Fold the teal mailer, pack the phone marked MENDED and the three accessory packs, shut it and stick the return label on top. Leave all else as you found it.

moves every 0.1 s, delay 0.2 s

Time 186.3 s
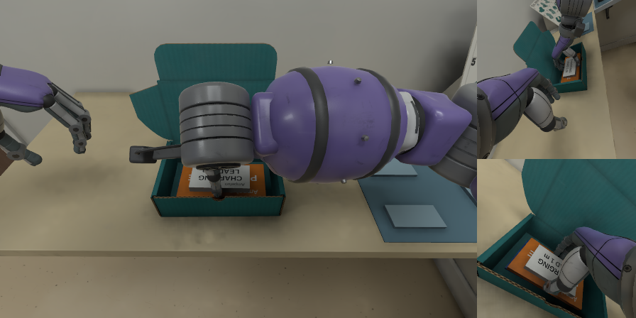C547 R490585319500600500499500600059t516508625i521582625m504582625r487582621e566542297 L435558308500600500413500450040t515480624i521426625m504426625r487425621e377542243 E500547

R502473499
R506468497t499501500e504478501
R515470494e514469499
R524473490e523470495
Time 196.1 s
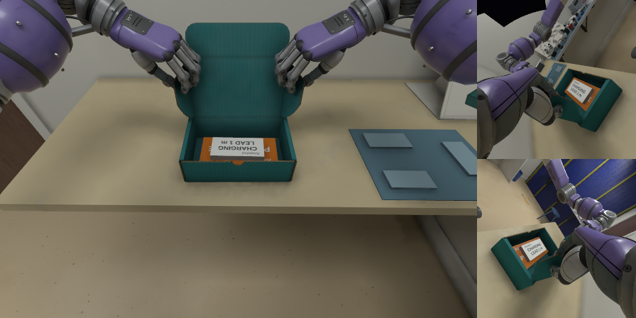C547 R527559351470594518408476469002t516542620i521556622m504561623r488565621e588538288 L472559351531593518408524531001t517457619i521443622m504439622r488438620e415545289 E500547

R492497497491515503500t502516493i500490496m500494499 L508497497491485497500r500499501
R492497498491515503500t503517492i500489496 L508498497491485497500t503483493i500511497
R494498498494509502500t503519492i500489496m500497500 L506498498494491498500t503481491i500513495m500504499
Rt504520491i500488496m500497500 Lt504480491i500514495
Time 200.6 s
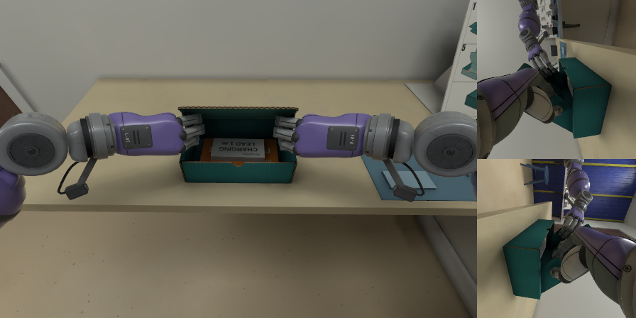C547 R524573331468551580405483473003t514538623i523556624m504556623r488562621e617550251 L476573334531548582405516527000t516456621i519444624m504445623r487439623e388566251 E500547

R509490486501496502500t501494501i499504501m500505501r500503500
R517496492500493504500t500490502i498506501m500507502r500504500 Lr499501500
R524498496500491505500t500494501i498504500r500501500e504507481
R527496499500491507500t500495501i499505500m500505501e503507483
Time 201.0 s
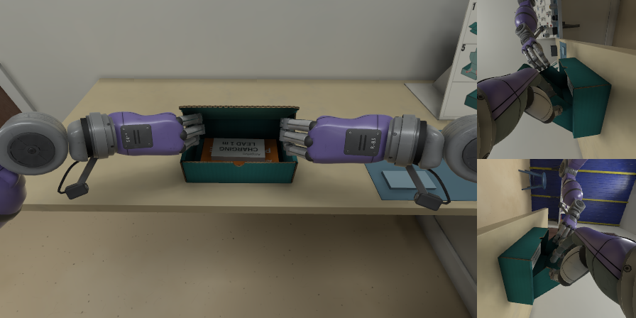C547 R526568325465549580406482470014t515533623i523563625m504562624r488568621e620546246 L476573334531549582405516527000t516456621i519444624m504445623r487439623e389566251 E500547

R527490499499494507500e504500485
R523482500498500506500t500496501i500504501m500504500r500502500e506488487
R516473501495509503500t500497500
R506469502493514501500t500497500i500503500m500504500r500503500
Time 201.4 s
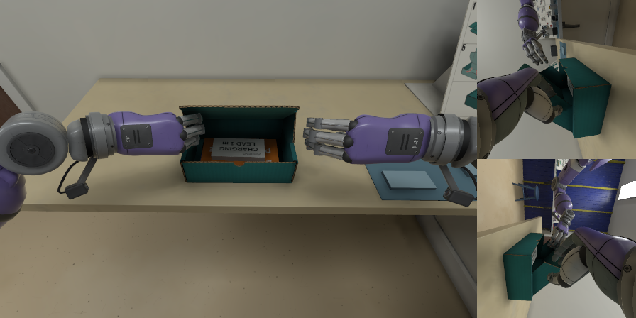C547 R537564323451546574413473460026t515526624i521568625m504567625r488569621e623546237 L476573334531549582405516527000t516456621i519444624m504445623r487439623e388566251 E500547

R498472503491516501500t500497500i500502500
R491477505489515502500t500497500i500503500m500503500r500502500
R486483505487513502500t500497500m500502500r500502500 Li501518491m500503499
R483487506486512502500i500502500m500502500
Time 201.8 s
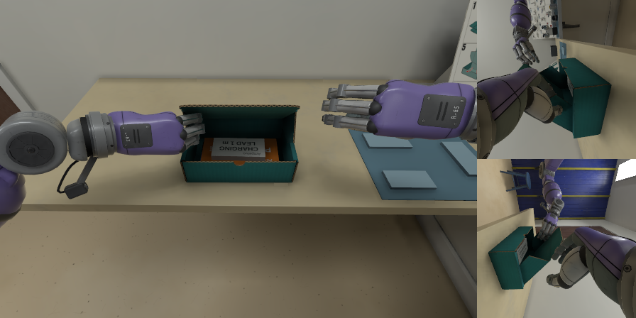C547 R540554323463552577408468477033t515523625i521571625m504571625r488572621e624538235 L476573334531549582405516527000t516456621i519444624m504445623r487439623e388566251 E500547

R480490507486512501500t500497500i500502500m500502500r500502500
R478492508485512501500i500502500m500502500r500502500
R477493508484512502500t500497500i500503500m500503500r500503500
R477494508484512502500
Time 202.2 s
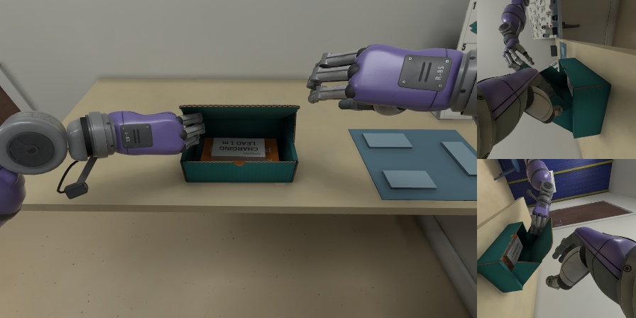C547 R533549326475565572407464500039t515520625i521574626m504574625r488574621e622539244 L476573334531549582405516527000t516456621i518444624m503445624r487439623e388566251 E500547

R477494509484512502500t500497500i500503500m500503500r500503500
R477494509485512502500
R477494508485511502500t501497500i500503500m500503500r500503500e476495536
R477494508485511501500
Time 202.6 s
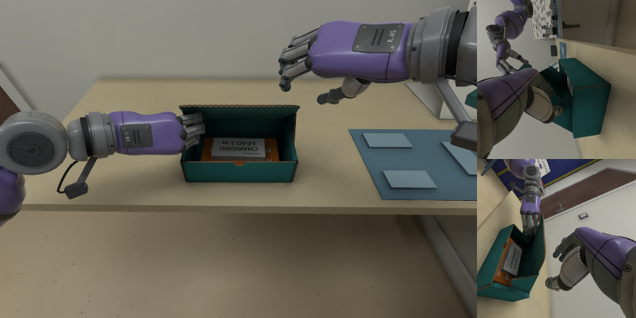C547 R523546329485581557410465526046t514516625i521577626m504578626r488578621e612542265 L476573334531549582405516527000t516456621i518444624m503445624r487439623e388566251 E500547

R477494508485511501500t500497500i500503500m500503500r500503500
R477494508485511501500
R477494509485511502500t500497500i499503500m500502500r500503500
R477495509485511502500m500502500
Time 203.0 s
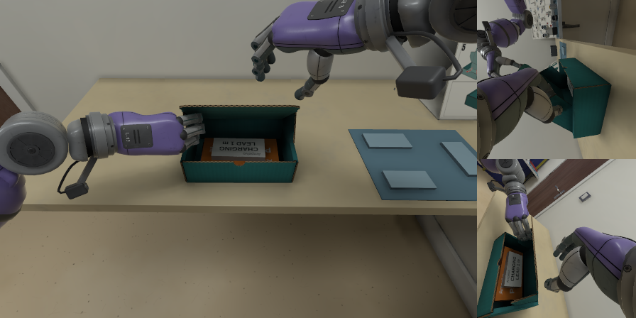C547 R514545332491592539417472547052t515513625i522580626m504581626r488581621e600538280 L476573334531549582405516527000t516456621i518444624m503445624r487439623e388566251 E500547

R478495509485511501500t500497500i500503500m500503500r500503500
R477495508485512501500t500497500
R476498506486513501500t500496500i500504500m500504500r500504500
R476501504489513501500 Li502519490m501502499
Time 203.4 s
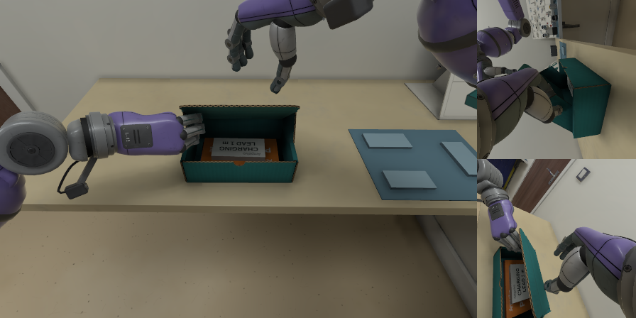C547 R506543334494597522425481563057t515511625i521583626m504583625r488583621e590535287 L476573334531549582405516527000t516456621i518444624m503445624r487439623e388566251 E500547

R478505501494512501500t500495500i500505500m500505500r500505500
R483507498498511501500m500503500
R491506498
hold
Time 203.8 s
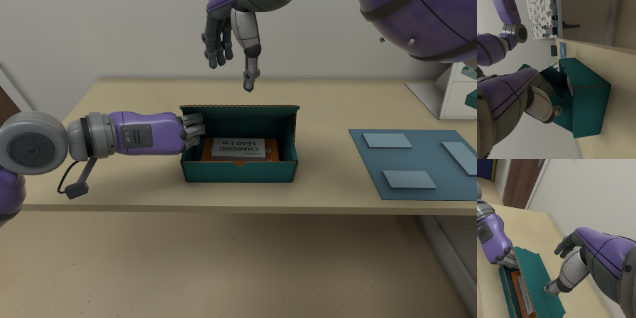C547 R496543335495600507438492578066t515507625i521587626m504587626r488588621e578531294 L476573334531549582405516527000t516456621i519444624m504444624r487438623e389566251 E500547

hold
hold
R500500500
R500501499
R501504497
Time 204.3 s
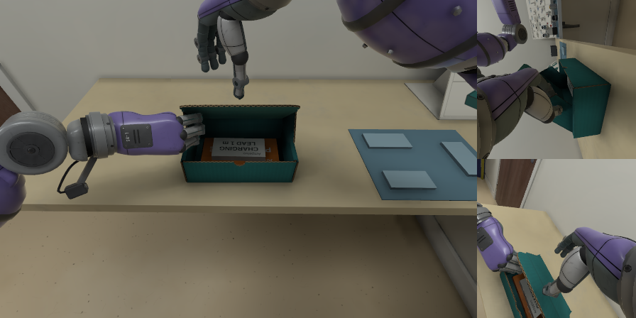C547 R494545335495600507442491581070t515504625i521589626m504589625r487590621e576532295 L476573334531549582405516527000t516456621i519444624m504444624r487438623e388566251 E500547

R502507496
R502508495
R502508495 Lt510480490i501516493r499502500
L500502500t510484493i501512495m499500500
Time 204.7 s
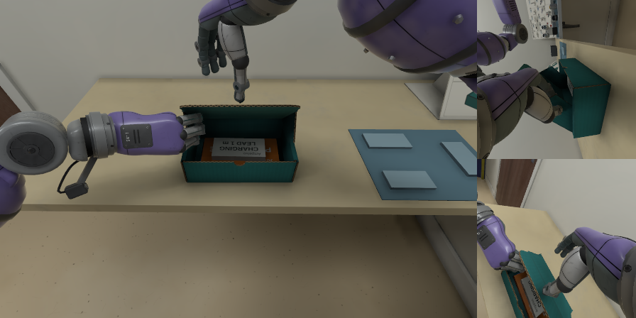C547 R494546334495600507442491581070t515504625i521589626m504589625r487590621e577533294 L476573334531549582405516527000t516456621i519444624m504444624r487438623e388566251 E500547

L499502499498500500500t507490496i501508497r500502500
L499501498t501497499i499503499m500501500r500501500
L499500497498499500500t498500500i499500500m501500500r500499500
L500498495498499500500t498501500i499499500m501499500
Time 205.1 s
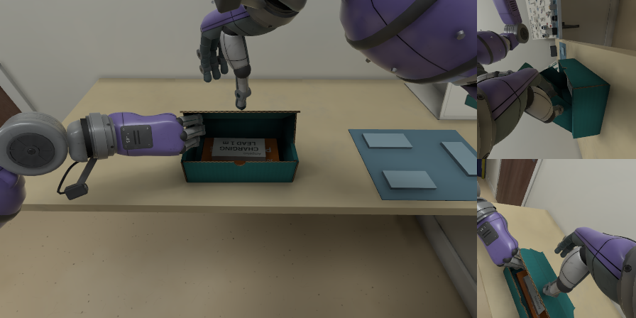C547 R494548332495600507442491581069t515505625i521589626m504589625r487590621e578534294 L476573334531549581405516527000t518457622i520444624m503444624r487438623e388566251 E500547

R500500499 L500496492498500500500t499499499i500500499m500500499
L499489485500502499500t500499499i500499499m500499499r500499500
L497485479501503498500t500501499i500497500m500497500r500497499
L494485481501503498500t500510501i500491501m500491501r500495499
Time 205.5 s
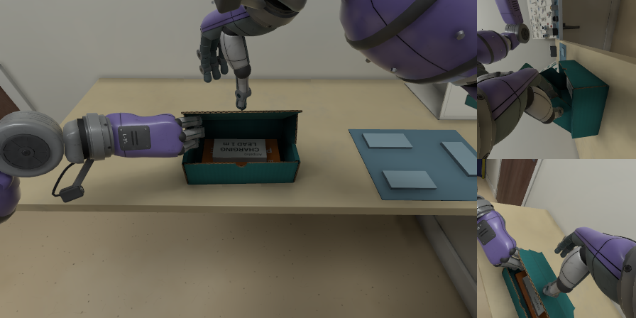C547 R494548332495600507442492581070t514505625i521589626m504589625r487590621e578534294 L476573332531552580405517526002t516460622i519443624m504443624r487437623e387565250 E500547

L488490487501505497500t499510501i501494501m500494501r500495499
Rt501498500 L477495493500509495500t499510502i501493501m500494501r500494499e494501480
Rt501498499 L467497498499511492500r500496498e500511481
Rt501497499 L468497505495510492500t500504501i501498500m500498500r500498498
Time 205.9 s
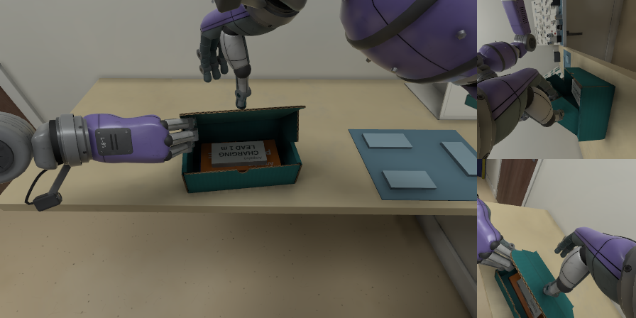C547 R494548332495600507442492581069t515506625i521589626m504589625r487590621e578534294 L472568324538550578407520532018t515468623i520435625m504435625r488432622e382560242 E500547

R500501500 L474496512490508494500i501499500r500500499
Rt500496500 L484497519485505496500i501500500r500502500
L491498523482501498500i500499500r500501501
L495499524480500500500t500496500i500502500m500501500r500504501
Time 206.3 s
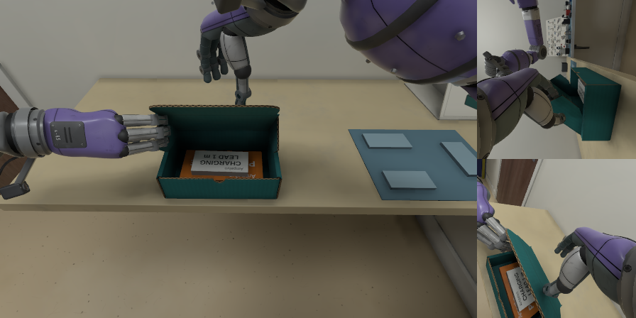C547 R494548332495600507442492581070t515505624i521589626m504589625r487590621e578534294 L461566326552552567415532542026t515473624i521432625m504432625r488428621e384564244 E500547

L496500524480500501500t501491498i500504499m500502499r500504500
L498500526480499500500t501487497i500507499m500504499r500502499
L500501527480499500500t501492498i500504499r500502499
Rt501499500 L503503529480499501500t500498500m500501500
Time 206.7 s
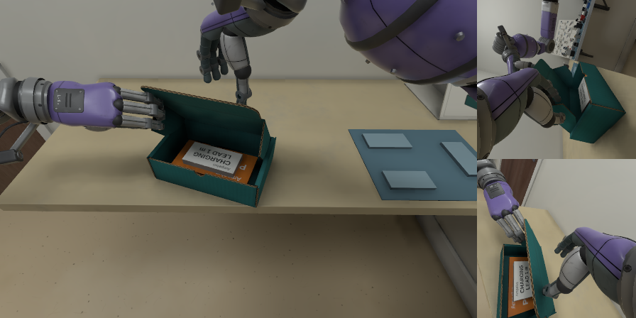C547 R494548332495600507442492581071t515503624i521589626m504589625r487590621e578534294 L459567335553568550415542532018t516467623i521435625m504434624r488430622e390562258 E500547

R500502499501501500500 L506505531480499501500t499509502i500496501m500498501r499500500
R501508493503504502500 L511507532481499501500i500497501m500499501r499505500
R503515487505507503500t501500501e513509494 L516509535481499502500t499507502i500496501m500498501r499500500
R504519485506508504500 L521510537481499502500i500500501m500501501r500506500
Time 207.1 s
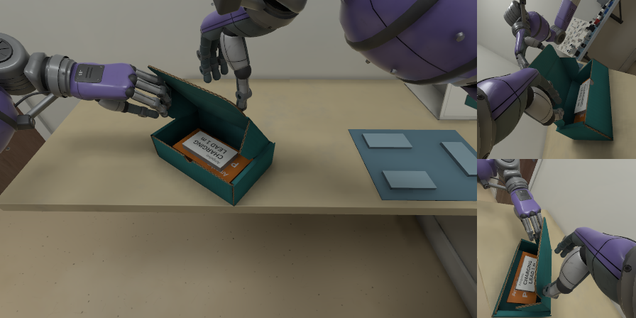C547 R494548332495600508443491582071t515503624i521589626m504589625r487590621e578535293 L461569346553580529415550518017t515467623i521436625m504435625r488430621e401559274 E500547

R504519486506508504500t500501500 L524512536481499502500i500501500m500501500r500501500
R503522486506508504500t499502500i501497500 L530516530484499502500t501496499r500501500
R503524487507508504500i501495500 L538521524488499502500t500499500r500502500
R504524489507508503500i500494500 L542522513494499501500
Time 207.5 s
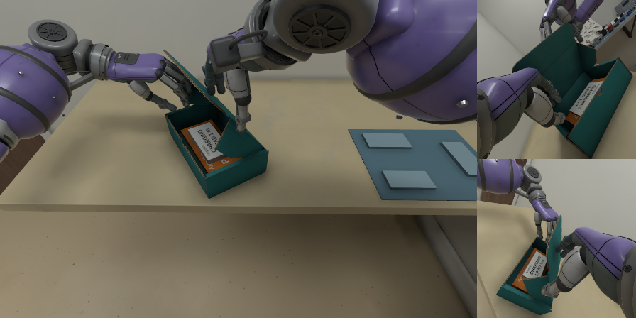C547 R496555326491598518454480586073t516503625i521593625m504589625r487590621e583540291 L470573360551586507414551504021t515471625i521435625m504435625r488434621e422551291 E500547

R504524490507508503500 L542522504
R503528491506509502500i500489501 L537521498t501506501
R503531493505509501500i501485502 L534521495t502511502e505515497
R503534495504509500500i501482503 L527519492499500502500t504518504r499501500e498515495
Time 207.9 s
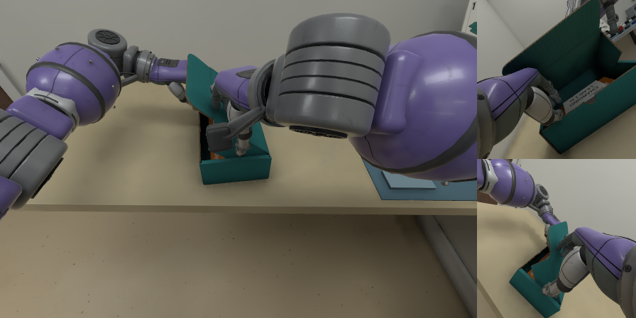C547 R497562323488595530464468588074t515504625i520598624m504589625r487590621e584546289 L484579364551586500414551500011t513462622i521436625m504436625r488435622e434550296 E500547

R503536498503508500500i501479503 L520518491t506525507
R503531501499505498500i500475503 L509516493t507532509
Ri500470503 L507515495t508537509m500497501
R502522505i499465502 Lt510541509m500496502r499500500
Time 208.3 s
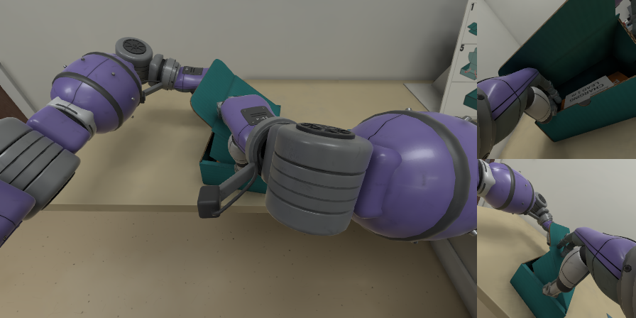C547 R497568321486588545477453585078t515504625i521605623m504589625r487590621e584555287 L494582362551586500414551500000t508450617i521435625m504438625r488436622e435554295 E500547

Ri499463501 Lt512545508m500495501
R501520505i499460501e496497503 L504515498t514546508i500503500m500497501r499502500
R500511506i499458500e495492506 L501510499t516548507
R500501508i499455499m501500500 L499503499500501502500t519547507m500497501r499503500
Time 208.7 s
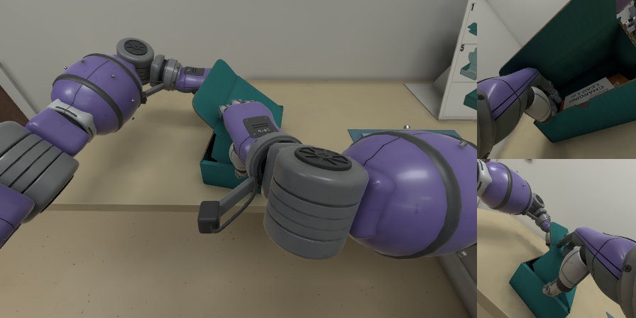C547 R498569321486586549479449584078t515504625i522604623m503589625r487590621e584557287 L495581361551586500414551500000t508451618i521435625m504439625r487436622e434554295 E500547

R502494508i499456498 L497498499t521545506
R504493505 L496496498t523538503i500501500r499502500
R507494501 L494495498t517532501
R510497499 L494494498t502511501m500499500
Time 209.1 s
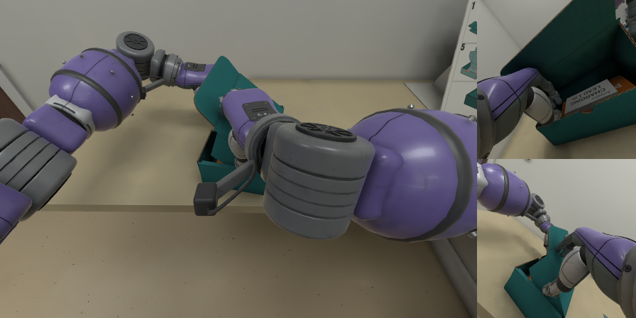C547 R498563322487588546479452585070t515504625i521589625m504589625r487590621e583551288 L496579360550587499413550502015t518469625i521438625m504439625r487439622e433553294 E500547

R508497500i500489498 L495492498t490488499i500501500m500502500r500499500
Ri501520504 L495491497t489467495i500506498m500506498r501499500
Ri501527504 L487491499500500499500t495461489i499511496m500508497
Ri500522502 L479494500t496498500i500497501m500498500r501498500
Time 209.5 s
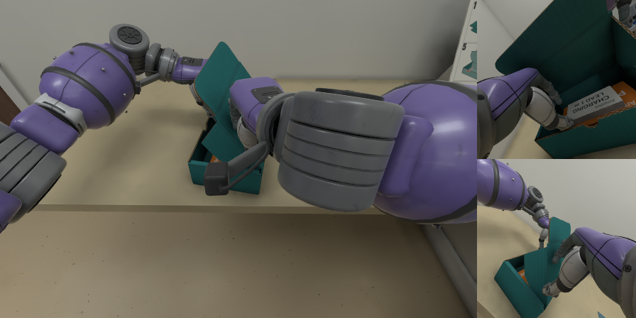C547 R501561321489590542478457587056t515505625i520561622m504589625r487590621e585549288 L494575359549587500413549501023t520477626i521440625m504439626r487440621e430553293 E500547

Ri500514499 L472495501500500500500r500498500
Ri500510499 L471494501500500501500t498515504i501492502m500493502r500496500
L475494500m500496501
Ri501504500 L479494500500500501500t500503500i500498500m500498500
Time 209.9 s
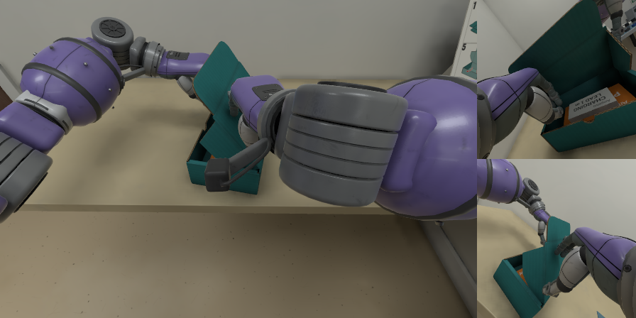C547 R501561321490591541478458588068t515505625i521587625m504589625r487590621e585549288 L487573359550587500413550501009t515463623i521440625m504440625r488438621e427552292 E500547

Ri501500500 L483495499500500502500t500504500i500497500m500496500r500497500
Ri501498500 L484494499t500501500i500499500m500499500r500499500
L484495499t500505500i500495500m500495500r500495500
Ri500497501 L485496500500500501500
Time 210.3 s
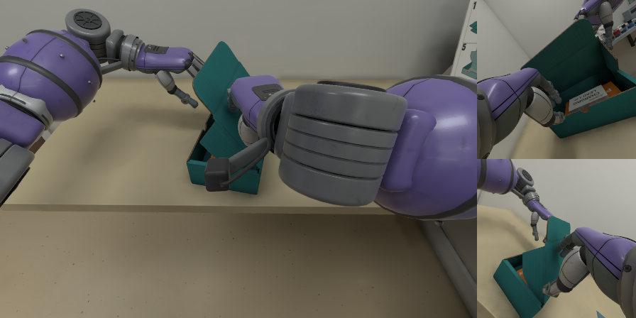C547 R501561321490591541478458588072t515504625i521593625m504589625r487590621e585549288 L478570359549587500413549501021t515471624i521436625m504435625r488435621e423550292 E500547

L490497500r500497500
Ri500497501
Ri500497500
hold
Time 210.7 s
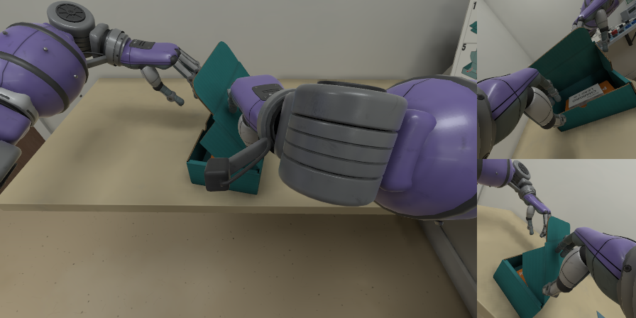C547 R502561321490591541478458588071t515504625i521591626m504589625r487590621e585549288 L472568359547588500412547501030t515475624i521431625m504431625r488430622e421548291 E500547

Ri500498500 L498500500t500502500i500498500m500498500r500498500
L490496499500501501500t500503500i500497500m500497500r500497500e496492500
R499501500t500499500m500501500 L481492498500501502500t500502500i500498500m500498500r500498500
R494504502499500500500i501500500 L475490497500501502500t500504500i500496500m500496500r500496500
R488509504497500499500i501501500m500502500r500501500 L476491497t501502500i500498500m500498500r500498500
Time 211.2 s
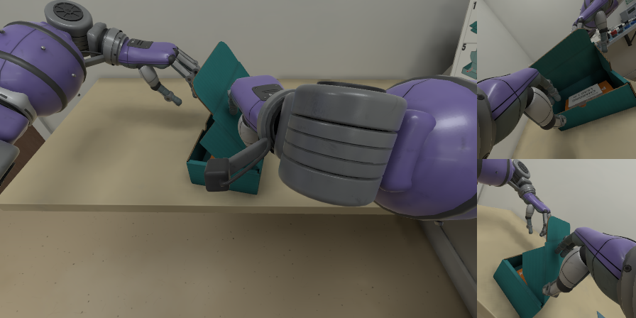C547 R501561321490591541478458588070t515504625i521589626m504589625r487590621e585549288 L471568359547588500412547501033t515477624i521429626m504429625r488429622e420547291 E500547

R486512504497500499500i501502500m500501500 L478490498500501502500t501505500i500495500m500495500r500495500
R487513503497499499500t500499500i500503500m500501500r500502500e489503505 L483490497t500502500i500499500m500499500r500498500
R488515503497499499500m500501500e491503504 L488490497500501503500t500506500i500495500m500495500r500495500
R488516503497499499500t500498500i500503500 L494491497499501503500t500502500i500498500m500498500r500499500
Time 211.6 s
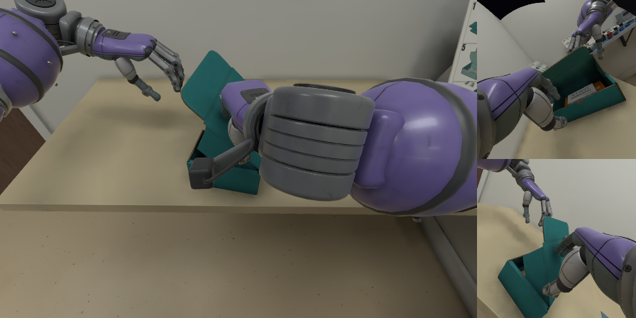C547 R497565322490592538477461589071t515504625i521589626m504591625r487591621e580551290 L460563357544590499410544503042t515481624i521424626m504424625r488424622e417543291 E500547

R489517502496499499500i501503499m500501500 L500491497499501504500t500506500i500494500m500494500r500494500
R491518502496498499500i501503499m500502500r500501500 L505493496500500504500t500502500i500498500m500499500r500498500
R493518501497498499500t500499500 L510493495t500507500i500494500m500494500r500493500
R494519501497498499500t500498500i501502500r500502500 L516496494500500502500t500502500i500499500m500498500r500498500
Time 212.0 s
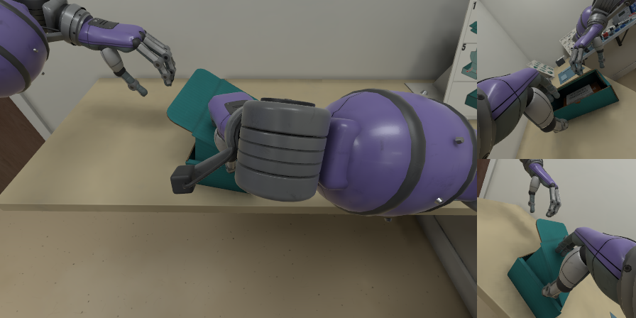C547 R493570323491593534476464590075t515502625i521592625m504591625r487592621e577552291 L458560356541591498409541503049t515485624i521421626m504421625r487421622e416540291 E500547

R496519501496499499500 L524500494t500507500i500494500m500493500r500494500
R497519501496499499500i501500501 L531505494t500502500i500498500m500498500r500499500e500508498
R499512500i500499501 L532511494500500499500t500505500i500495500m500495500r500495500
Ri499498501 L529515494500500498500t500502500m500498500r500497500
